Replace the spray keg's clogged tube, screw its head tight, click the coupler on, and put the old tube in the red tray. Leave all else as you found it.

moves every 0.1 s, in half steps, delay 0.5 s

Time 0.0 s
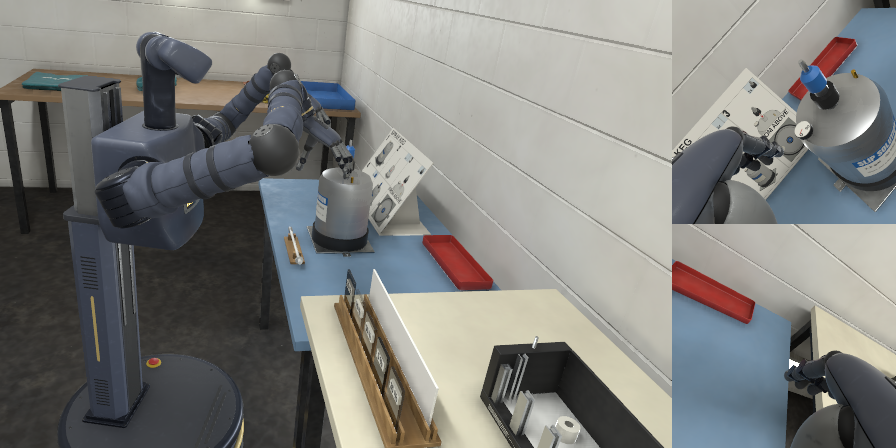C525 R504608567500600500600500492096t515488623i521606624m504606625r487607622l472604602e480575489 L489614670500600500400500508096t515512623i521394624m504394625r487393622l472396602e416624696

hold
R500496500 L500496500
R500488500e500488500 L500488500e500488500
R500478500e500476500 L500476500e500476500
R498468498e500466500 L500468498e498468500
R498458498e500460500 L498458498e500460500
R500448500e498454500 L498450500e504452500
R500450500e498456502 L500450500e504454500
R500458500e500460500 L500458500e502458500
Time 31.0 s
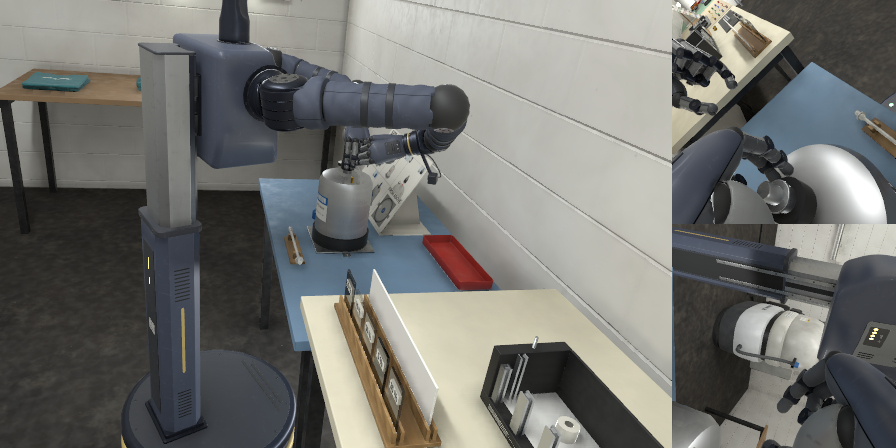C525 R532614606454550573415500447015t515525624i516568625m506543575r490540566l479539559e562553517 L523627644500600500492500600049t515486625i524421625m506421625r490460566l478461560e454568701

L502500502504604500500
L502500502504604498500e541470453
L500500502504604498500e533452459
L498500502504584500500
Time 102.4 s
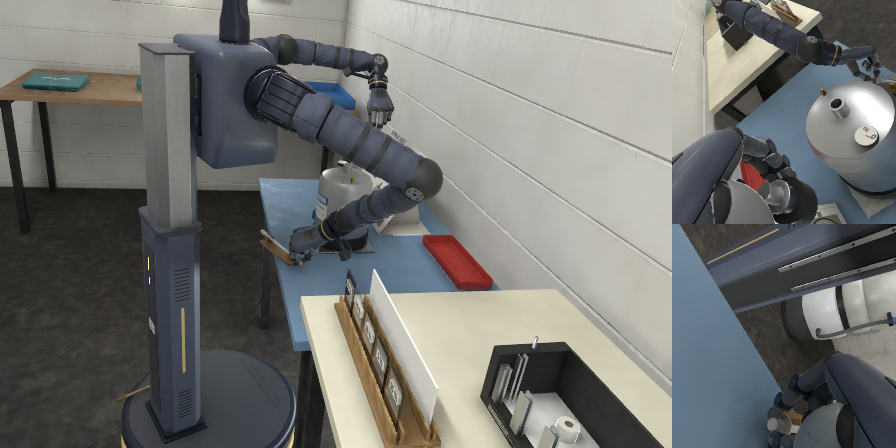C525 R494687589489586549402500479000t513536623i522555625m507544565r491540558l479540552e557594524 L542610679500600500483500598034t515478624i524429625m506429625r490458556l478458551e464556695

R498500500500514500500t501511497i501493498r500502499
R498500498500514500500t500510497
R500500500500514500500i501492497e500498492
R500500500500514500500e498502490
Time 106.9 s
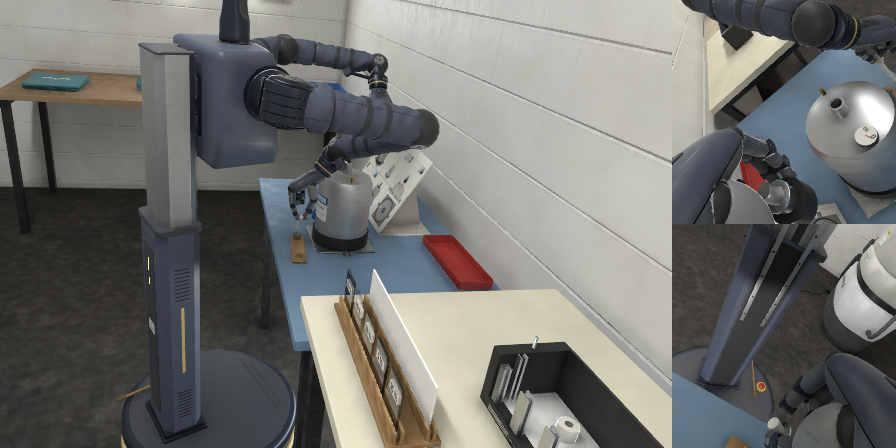C525 R491655603503599484402499481001t516535624i517556625m507545563r490543556l478542551e558575563 L542610679500600500483500598034t515478624i524429625m506429625r490458556l478458551e464556695

R487428540478502494500e469520532
R488414524484504496500e486518510
R484406512490514498500e500512498
R478402506492526498500e514492486
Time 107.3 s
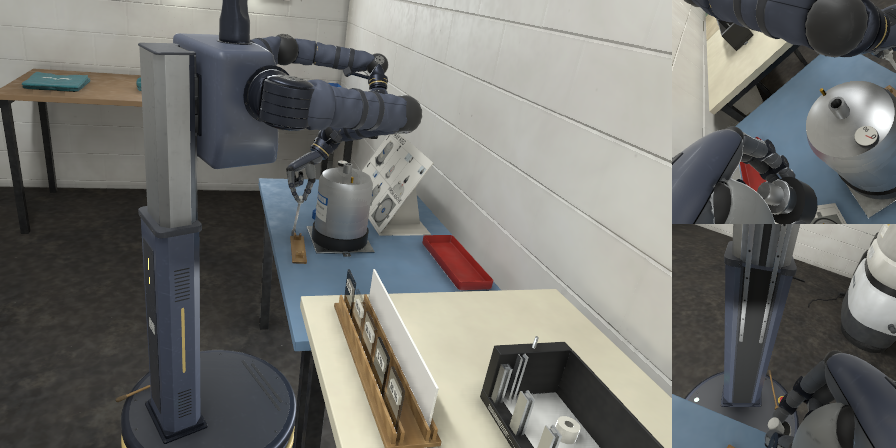C525 R489646612507592463402500481001t516535624i517556625m507545563r490543556l478542551e549572581 L542610679500600500483500598034t515478624i523429625m506430625r490458556l478458551e464556695

R476402504492534498500e518466488
R476402504490536500500e522444484
R482406504490536502500
R486412506492536502500
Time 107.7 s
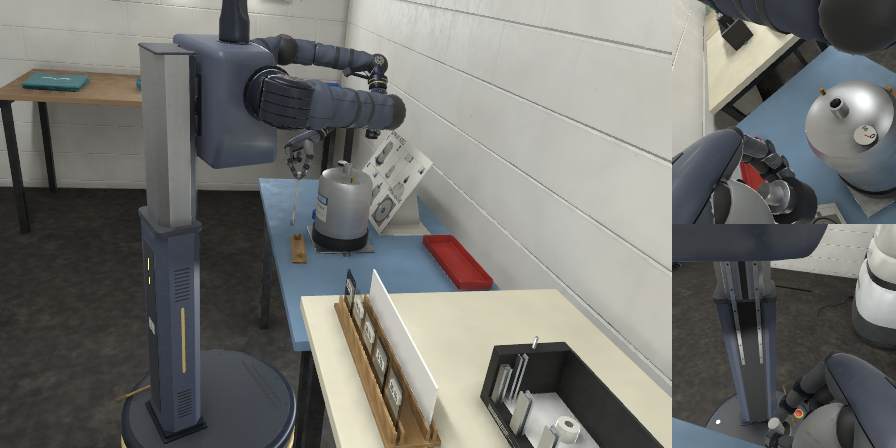C525 R486629622510582444402500482001t515535624i517556625m507545563r490543556l478542551e541575590 L542610679500600500483500598034t515478624i522429625m506430625r490458556l478458551e464556695

R492418508492536502500
R498424508492536502500
R504430508492538504500
R510434510492538504500e521458462
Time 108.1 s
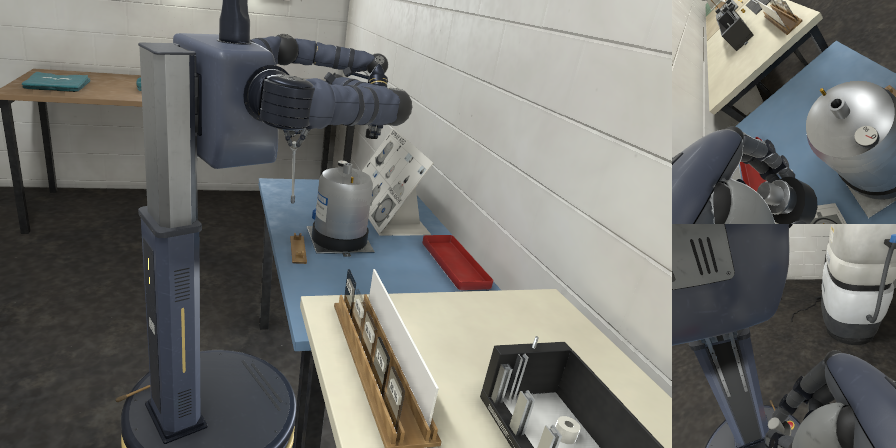C525 R481607624497578438400500506001t515535624i517556625m507545563r490543556l478542551e545568587 L542610679500600500483500598034t515478624i522429625m506430625r490458556l478458551e464556695

R518442512492536504500e517442460
R522448512492536504500e515436454
R526452514492536506500e513446454 Lt500477494i499512497
R532458513494536506500e511450452
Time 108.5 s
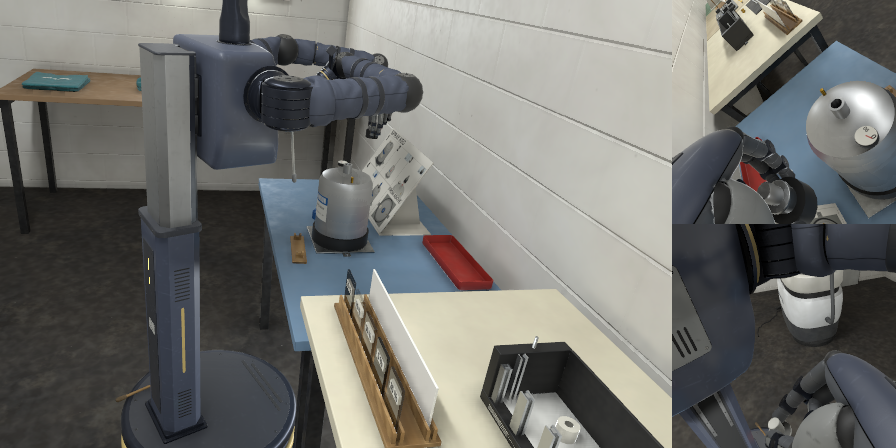C525 R478588625478575437405500532001t515535623i517556625m507545563r490543556l478542551e549558581 L542610679500600500483500598034t515478624i522429625m506430625r490458556l478458551e464556695

R538464515494536506500e507448450
R544470515494536506500e503450450
R550476517494536506500e501454452
R554482517496536506500e499458454
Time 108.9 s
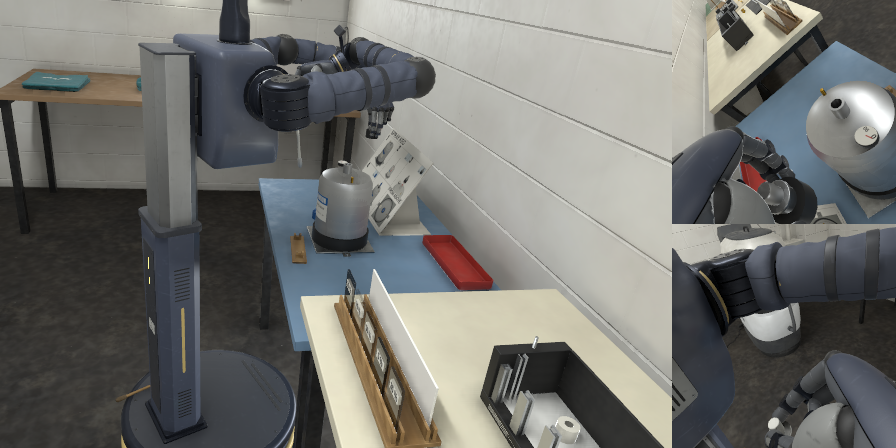C525 R481575628459570442418500558001t515535623i517556625m507545563r490543556l478542551e553547572 L542610679500600500483500598034t515478624i522429625m506430625r490458556l478458551e464556695

R560488519496536506500e497464456
R564494519496536508500e497472462
R570500521496536508500e503488464
R576506521498536508500
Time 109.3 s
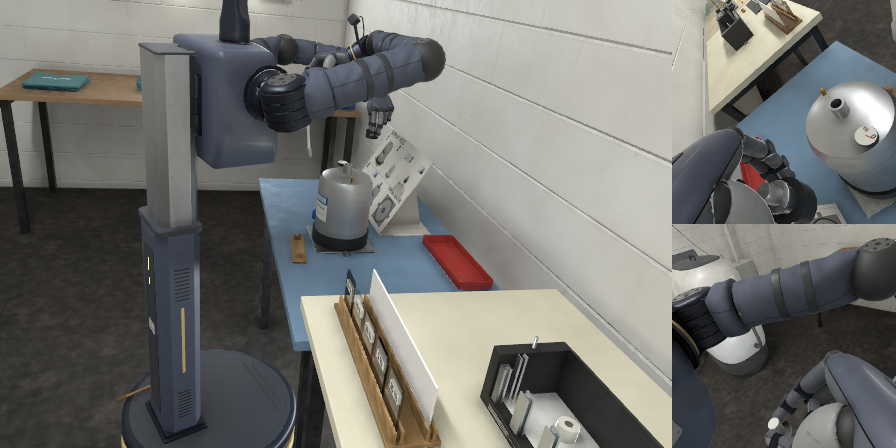C525 R489567632441565452437500578001t515535623i517556625m507545563r490543556l478542551e555535561 L542610679500600500483500598034t514478624i523429625m506429625r490458556l478458551e464556695

R578510523498536508500
R578514521498534506500
R564512517498526504500
R542508511500518504500
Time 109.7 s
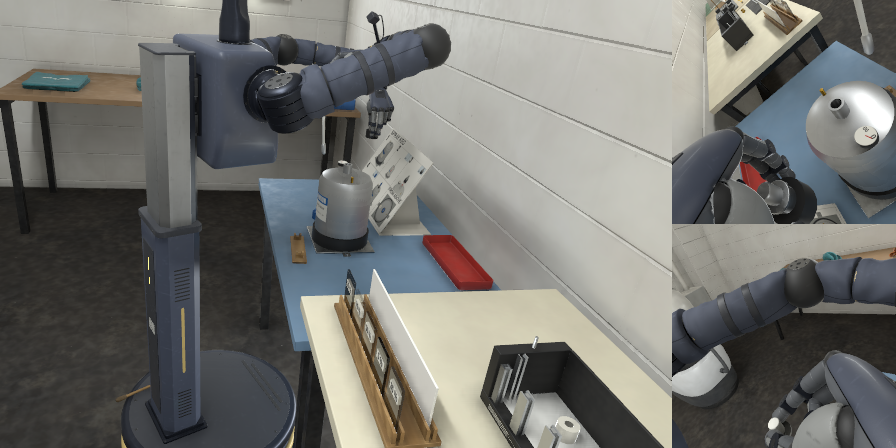C525 R500564636428560467458500591001t515535623i517556625m507545563r490543556l478542551e554528552 L542610679500600500483500598034t514478624i523429625m506429625r490458556l478458551e464556695

R520504506500510502500
R504502502
hold
hold
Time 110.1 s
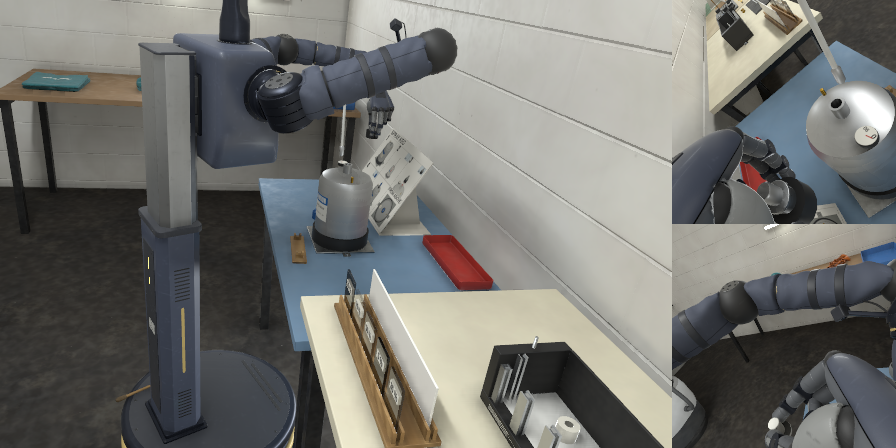C525 R516565642417555487485500599001t515535623i517556625m507545563r490543556l478542551e557530545 L542610679500600500483500598034t514478624i523429625m506429625r490458556l478458551e464556695

hold
hold
hold
R498498500
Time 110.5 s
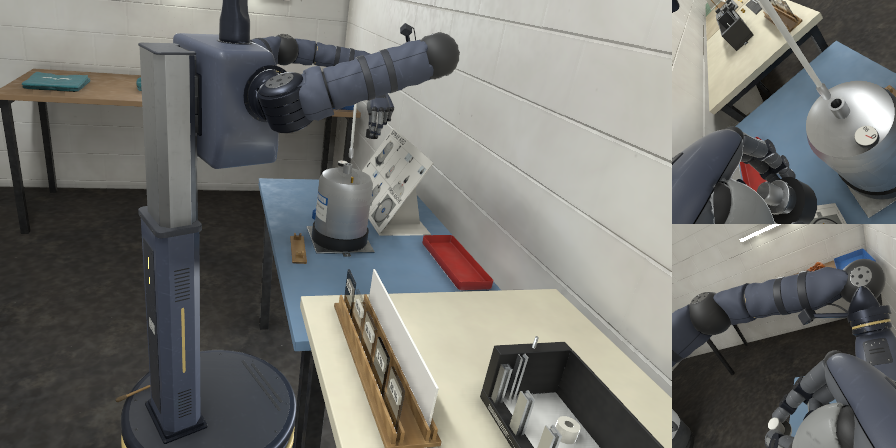C525 R525567644415553497496500600001t515535623i517556625m507545563r490543556l478542551e558532544 L542610679500600500483500598034t514478624i523429625m506429625r490458556l478458551e464556695

hold
hold
hold
hold
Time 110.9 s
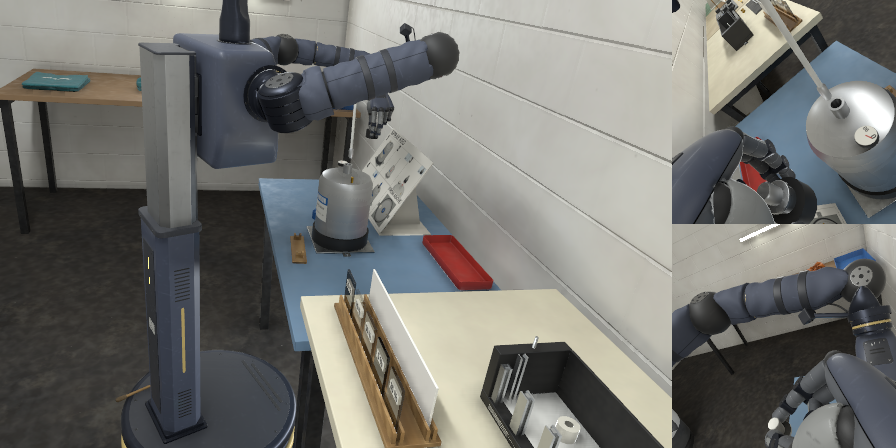C525 R525567644415553497496500600001t515535623i517556625m507545563r490543556l478542551e558532544 L542610679500600500483500598034t514478624i523429625m506429625r490458556l478458551e464556695

hold
R500500498 Lt502477494
R500502498500500502500
R500504500
R502502500500500502500
R502502500500500502500
R500502500498500502500t503513496
hold
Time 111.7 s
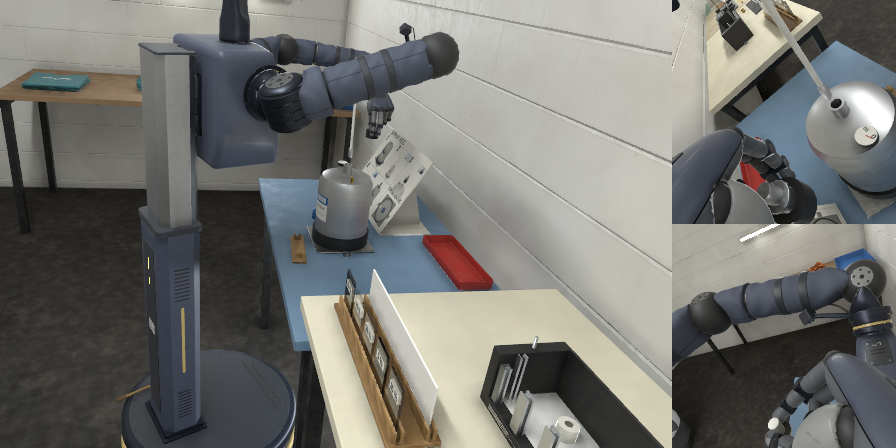C525 R524566644415553497496500600001t515535623i517556625m507545563r490543556l478542551e557531544 L542610679500600500483500598034t514478624i523429625m506429625r490458556l478458551e464556695

R500500500
hold
hold
hold
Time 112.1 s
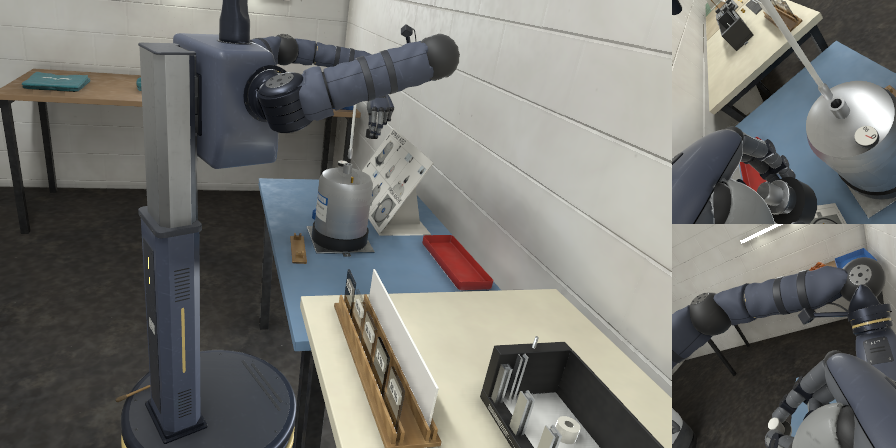C525 R525567644414552497496500600001t515535623i517556625m507545563r490543556l478542551e558533544 L542610679500600500483500598034t514478624i523429625m506429625r490458556l478458551e464556695

R500502502
R500506506
R500508506
R500510504
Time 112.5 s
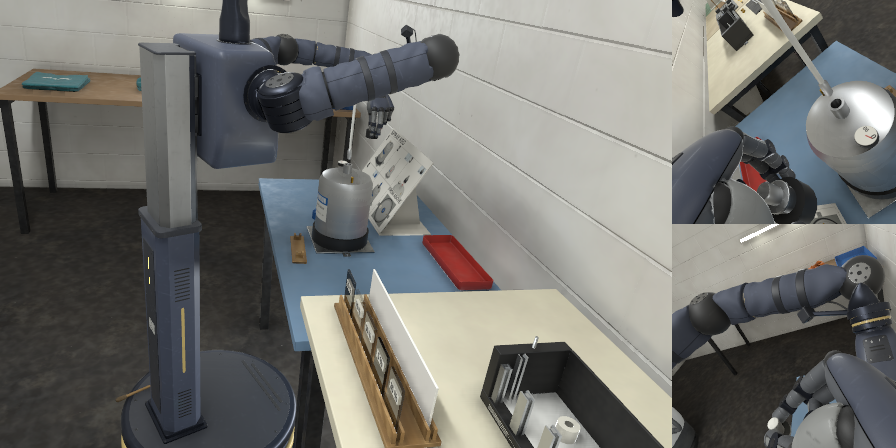C525 R525567644414551496496501600001t516534624i517556625m507545563r490543556l478542551e558533544 L542610679500600500483500598034t514478624i523429625m506429625r490458556l478458551e464556695

R500510500
R500510500
R498512500
R498512500
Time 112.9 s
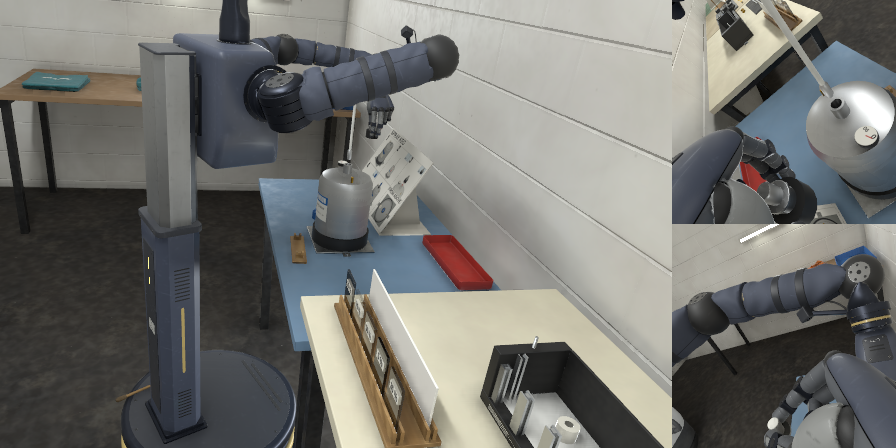C525 R525568645414551496496501600001t516534624i517556625m507545563r490543556l478542551e558533545 L542610679500600500483500598034t514478624i523429625m506429625r490458556l478458551e464556695

R500510498
R500506498
hold
hold
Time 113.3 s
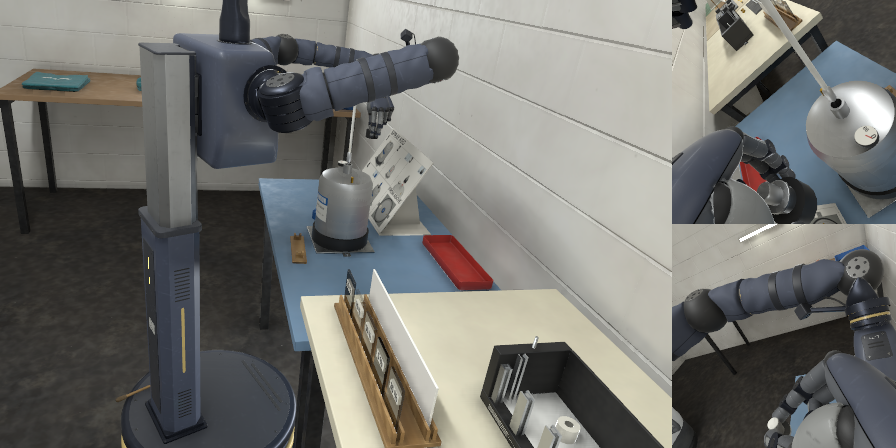C525 R525570645414551496496501600001t516534624i517556625m507545563r490543556l478542551e558534546 L542610679500600500483500598034t514478624i523429625m506429625r490458556l478458551e464556695

R500518498
R500536496
R502544494
R502548494
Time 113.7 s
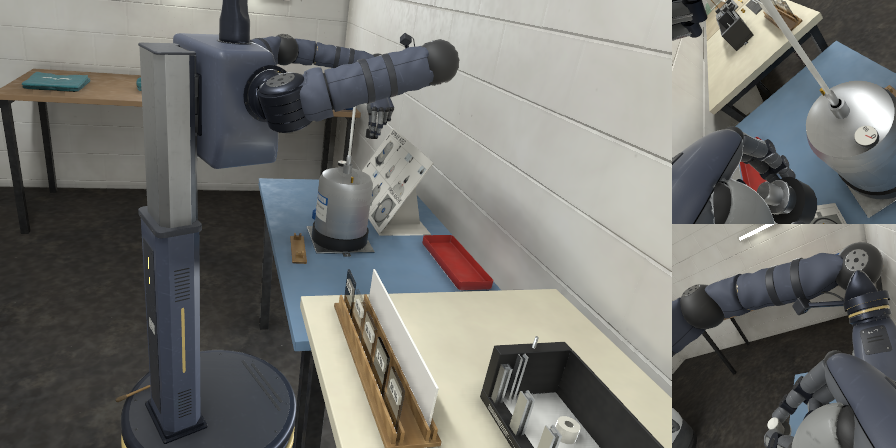C525 R525573645414551496496501600001t516534624i517556625m507545563r490543556l478542551e559535546 L542610679500600500483500598034t514478624i523429625m506429625r490458556l478458551e464556695

R500560496
R498572498
R498582500
R500588500
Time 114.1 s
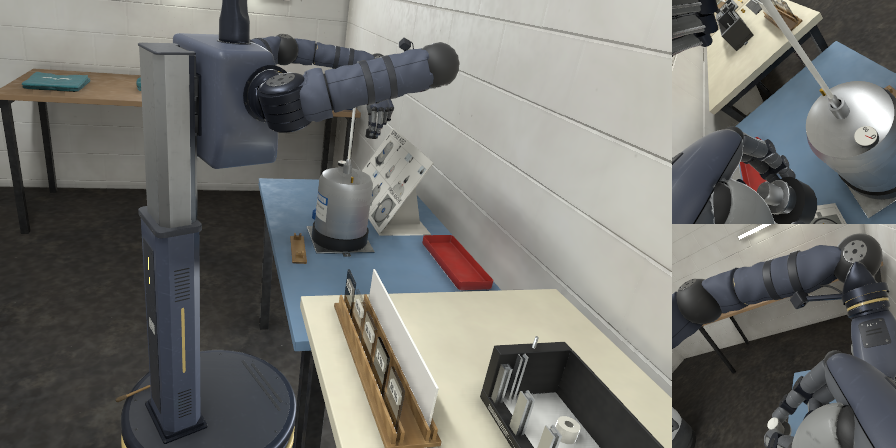C525 R525577645414551496496501600001t516534624i517556625m507545563r490543556l478542551e559537546 L542610679500600500483500598034t514478624i523429625m506429625r490458556l478458551e464556695

R500590498
R500586498
R500574500
R498560500
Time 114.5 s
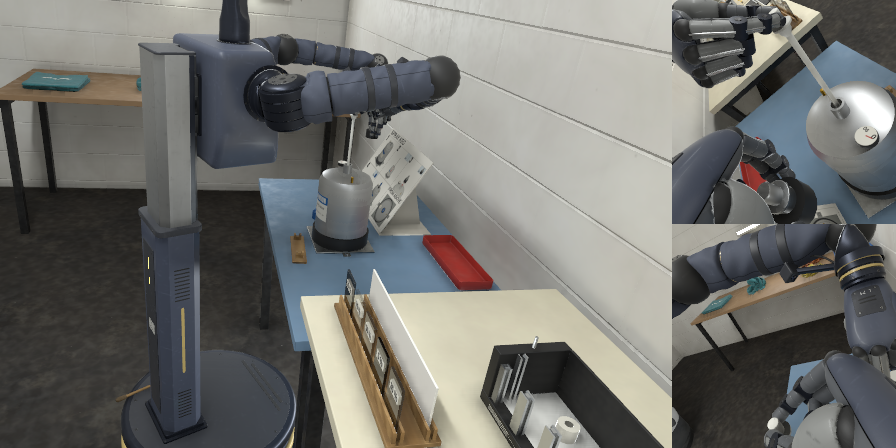C525 R525590644414551496496501600001t516534624i517556625m507545563r490543556l478542551e561545546 L542610679500600500483500598034t514478624i523429625m506429625r490458556l478458551e464556695

R498546500
R500534500
R500530500
R500526498
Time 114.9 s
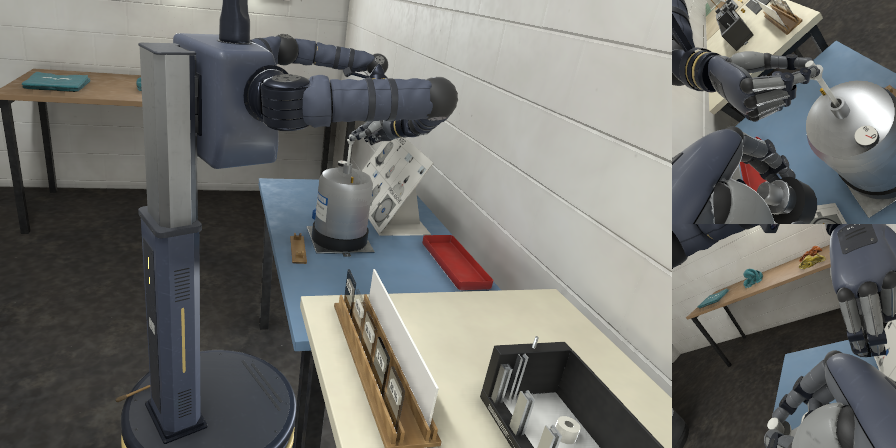C525 R525609644414551496496501600001t516534624i517556625m507545563r490543556l478542551e562556549 L542610679500600500483500598034t514478624i523429625m506429625r490458556l478458551e464556695

R500516498
R500504500
hold
hold
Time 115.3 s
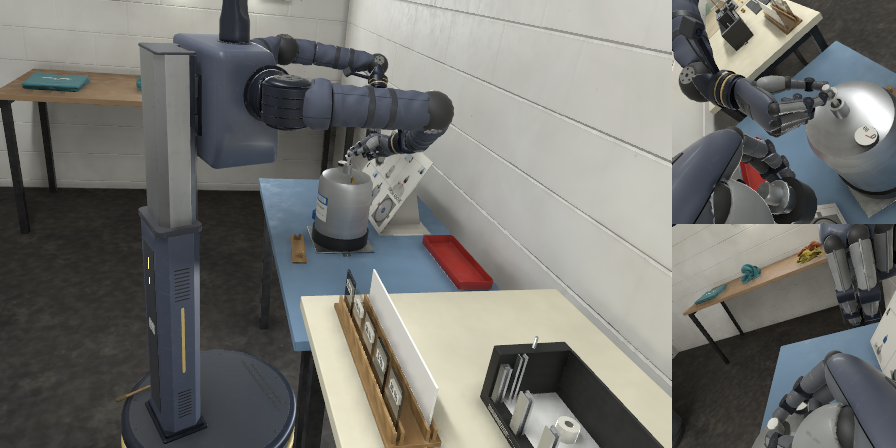C525 R525620644414551496496501600001t516534624i517556625m507545563r490543556l478542551e562563551 L542610679500600500483500598034t514478624i523429625m506429625r490458556l478458551e464556695

R498502500t501513496
R498504500
R498506500
hold
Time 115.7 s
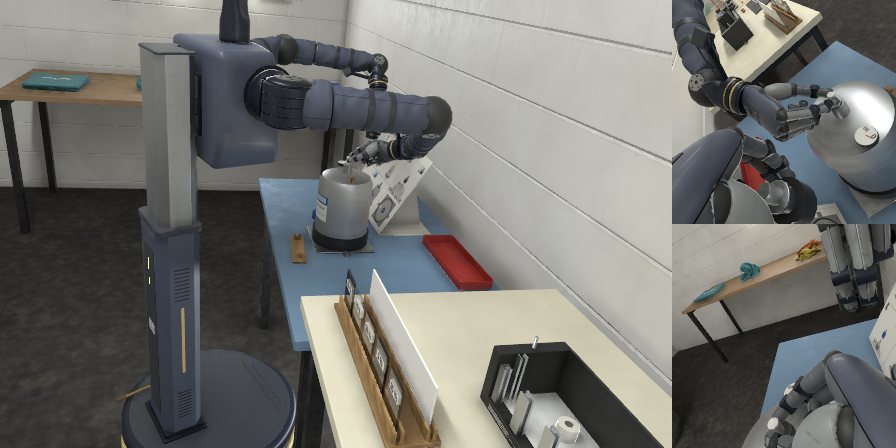C525 R525624644414551496496501600001t516534624i517556625m507545563r490543556l478542551e562566551 L542610679500600500483500598034t514478624i523429625m506429625r490458556l478458551e464556695

hold
hold
R498500500502500502500t501507498i501493498
Rt501500500i500499500
R500498498t500499500i500501500
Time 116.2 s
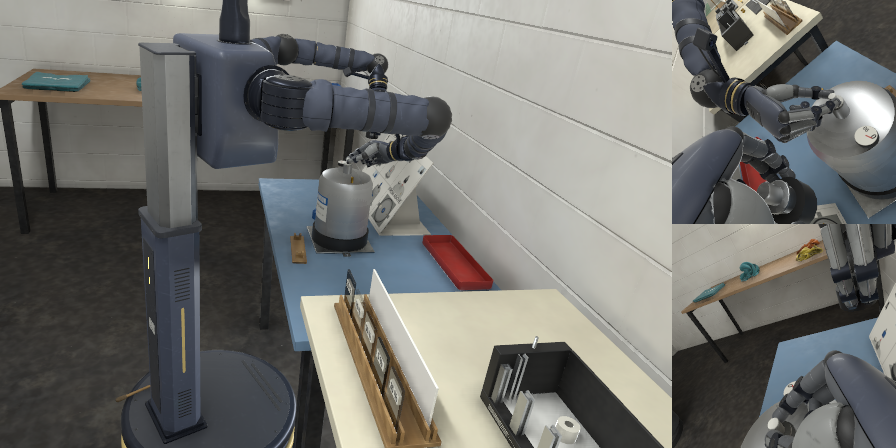C525 R525625644414551496496501600001t515534624i517556625m507545563r490543556l478542551e562566552 L542610679500600500483500598034t514478624i523429625m506429625r490458556l478458551e464556695

R500494498t500497500i500503500
R510484500t500497500i500504500
R524470500t500492500i499509500m500500502r500499502l500499501
R544458497t500495500i499508500m500497504r500497503l501497503
R562458493t500496500i499506500m500499505r500498506l500498505
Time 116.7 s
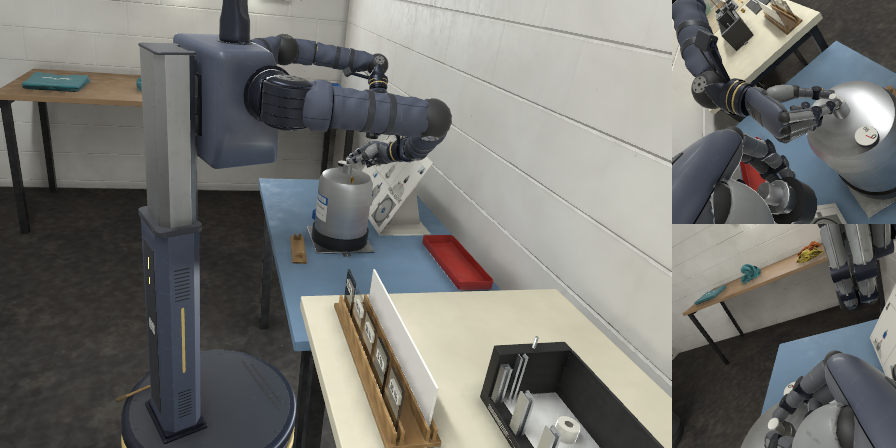C525 R525625644414550497496500600003t515533624i517557626m507545563r490543556l478542551e562567552 L542610679500600500483500598034t514478624i523429625m506429625r490458556l478458551e464556695

R578488481m500499507r500499504
R588520469m500500506l500500502 L498500496
R589538463m500500502r500500502l501500502 L488500474
R583540465m499500502 L475500450
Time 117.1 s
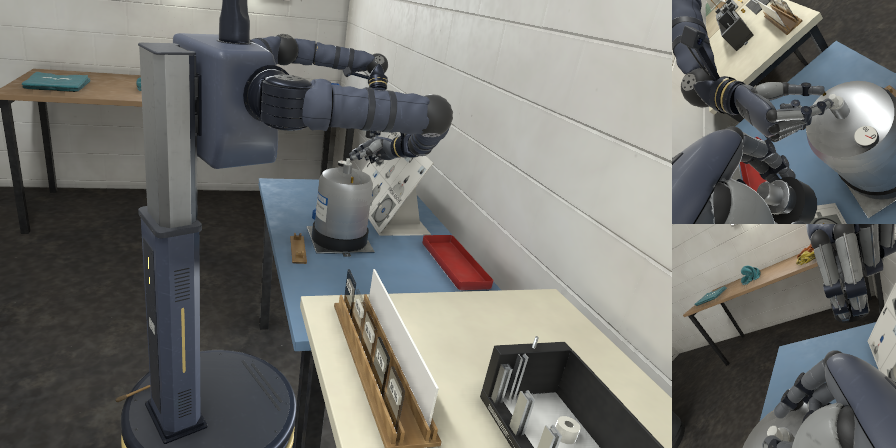C525 R527622644414550497496500600010t515529624i516562625m507545563r490543556l478541551e562565551 L542610679500600500483500598034t514478624i523429625m506429625r490458556l478458551e464556695

R568532471m499500502r500500502 L463502431
R548522477r500500502l500500502 L455502415e466484519
R526512488m500501502r500500502 L451502409e470482514
Rr500500502l500500502 L453502409t503477494i500512497e476486510
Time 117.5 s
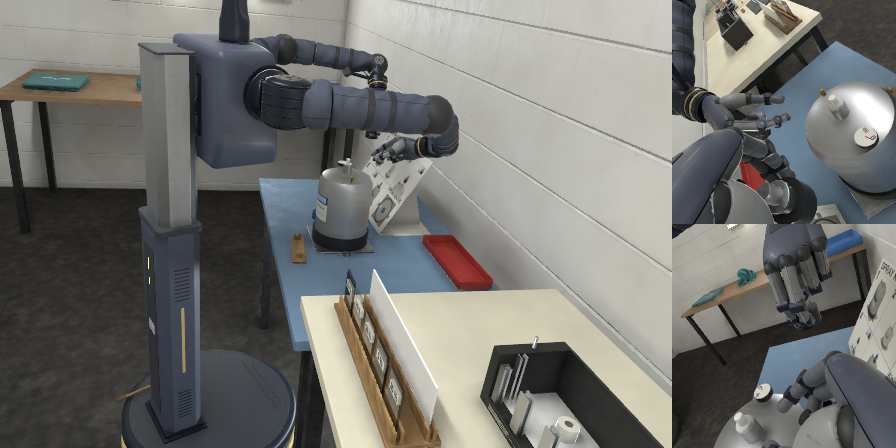C525 R546620639414550497496500600015t515525624i516568626m507543571r490540562l478539556e563565549 L542610678500600500483500598034t514478624i523429625m506429625r490458556l478458551e464556695

L457506417e484488506
L465508431
L477520456
L490528480
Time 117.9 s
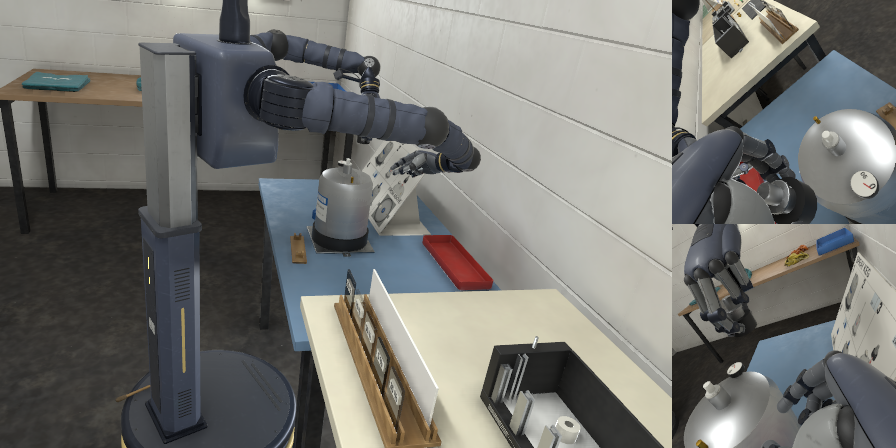C525 R560626633414550497497500600015t515525624i516568626m506543573r490540564l479539558e561572552 L533611662500600500483500599034t514478624i523429625m506429625r490458556l478458551e457554699

L496520494
hold
hold
hold
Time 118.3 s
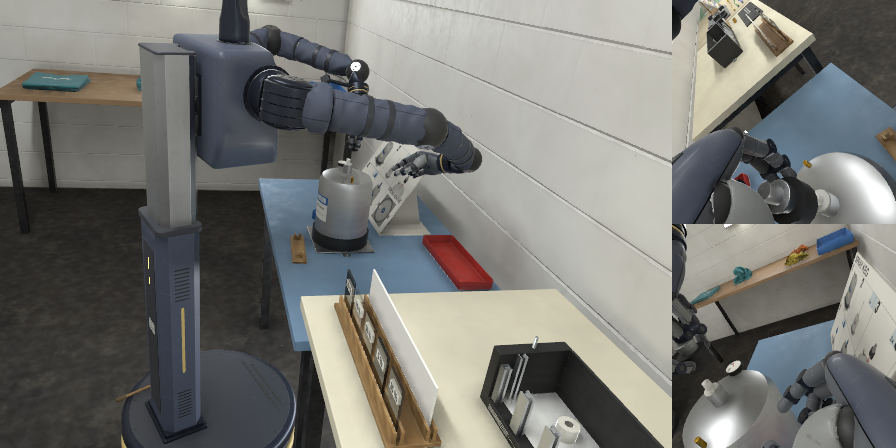C525 R560626632414550497496500600016t515525624i516568626m506544574r490540566l479539560e561573552 L525612646500600500483500598034t515478624i524429625m506429625r490458556l478458551e453551701

hold
L500500500
R502500500
hold
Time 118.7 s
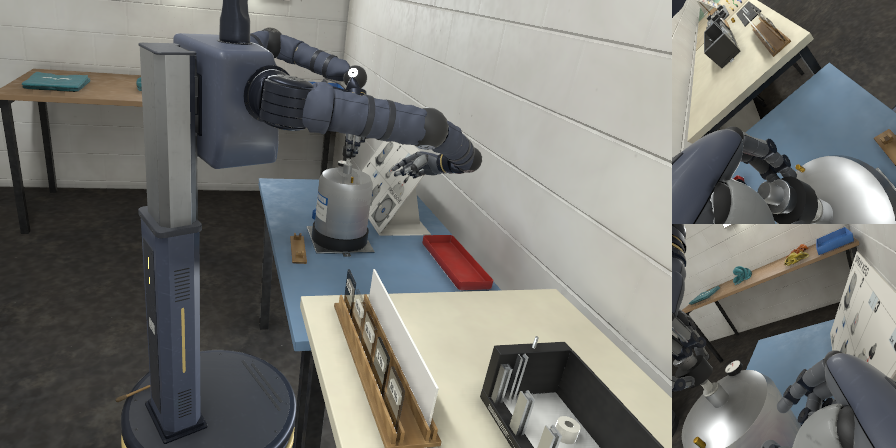C525 R560627633414550497496500600016t515525624i516568626m506544574r490540566l479539560e561573552 L524616644500600500483500598034t515478624i524429625m507429625r490458556l478458551e453553701

hold
hold
L500502498
L500506498
L500510500
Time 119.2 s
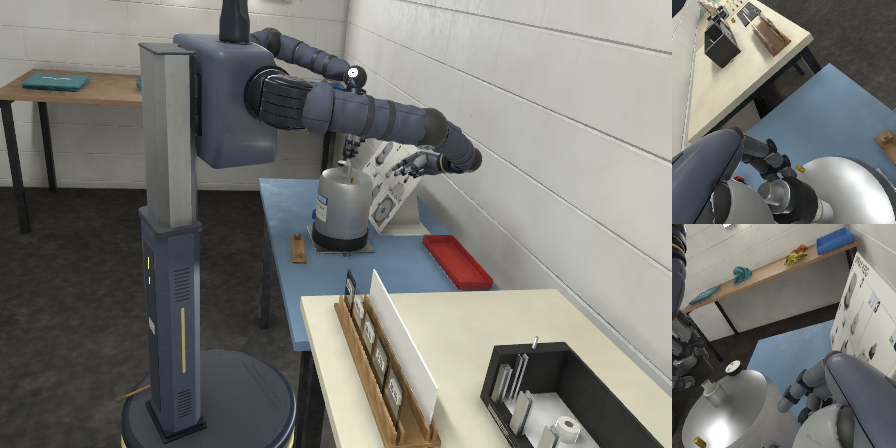C525 R560626633414550497496500600016t515525624i516568626m506544574r490540566l479539560e561573553 L524616644500600500483500598034t515478624i524429625m507429625r490458556l478458551e453553701

L500510500
L500510498
L500510498
R500500500 L500510500
L500510500
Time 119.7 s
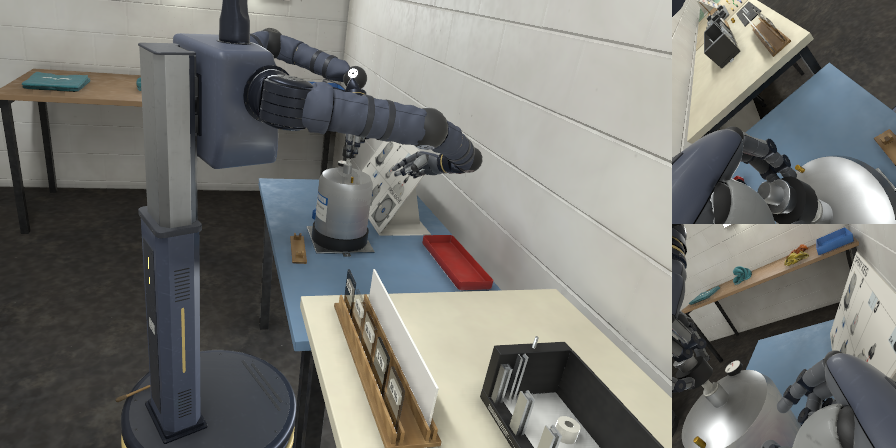C525 R560626632414550497496500600016t515525624i516568626m506544574r490540566l479539560e561573553 L524617643500600500483500598034t515478624i524429625m507429625r490458556l478458551e453553701

L498510500
L498510500
L500510500
L500512500
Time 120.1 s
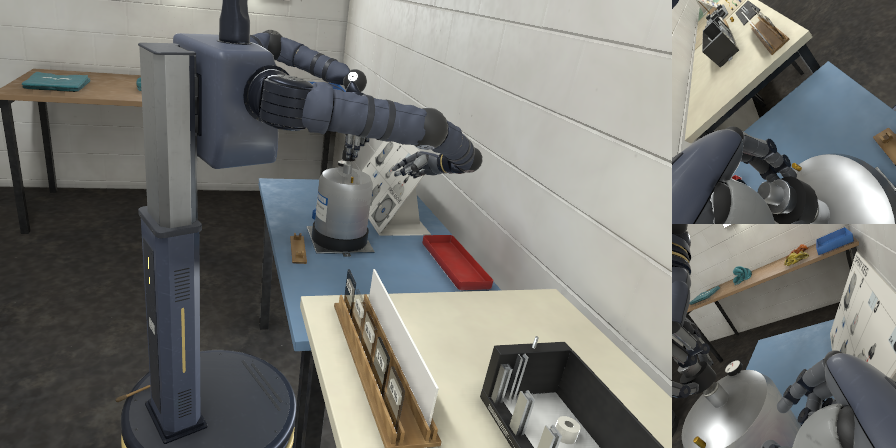C525 R560627632414550497496500600016t515525624i516568626m506544574r490540566l479539560e561573553 L524620643500600500483500598034t515478624i524429625m507429625r490458556l478458551e453555701

L500512500
L500510500e504498498
L498512500
L500498500
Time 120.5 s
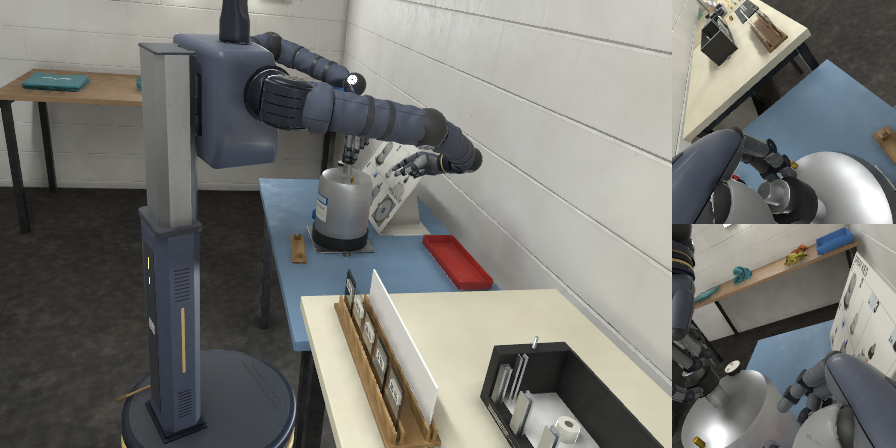C525 R560627633414550497496500600016t515525624i516568626m506544574r490540566l479539560e561573553 L524622643500600500483500598034t515478624i524429625m507429625r490458556l478458551e453556701

hold
hold
hold
hold
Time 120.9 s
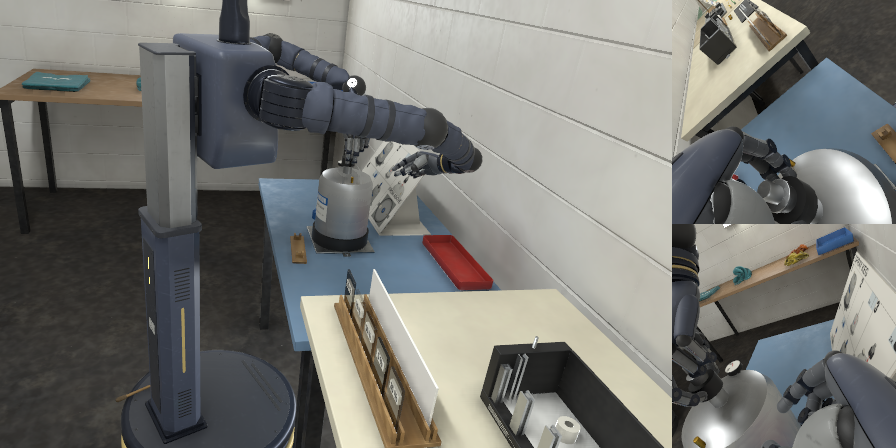C525 R560627633414550497496500600016t515525624i516568626m506544574r490540566l479539560e561573553 L524624643500600500483500598034t515478624i524429625m507430625r490458556l478458551e454557701

hold
L500502500
L502506502
hold
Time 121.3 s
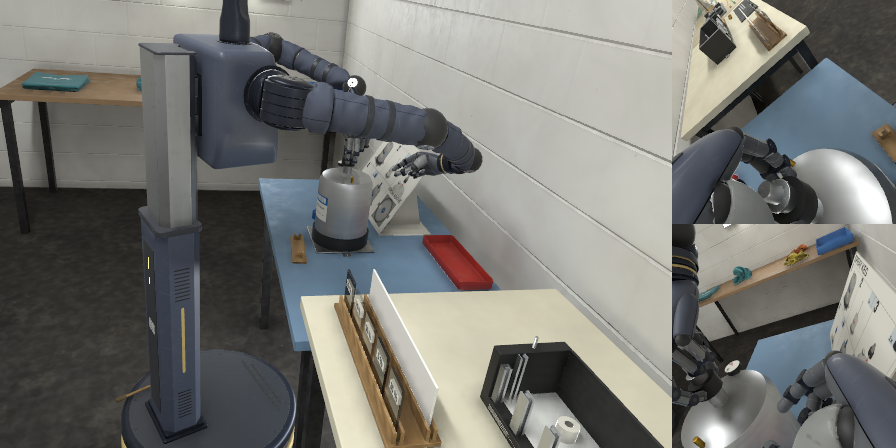C525 R560627633414550497496500600016t515525624i516568626m506544574r490540566l479539560e561573553 L524624643500600500483500598034t515478624i524429625m507430625r490458556l478458551e454556701

L498504504
L496504504
L496504500
L496500496
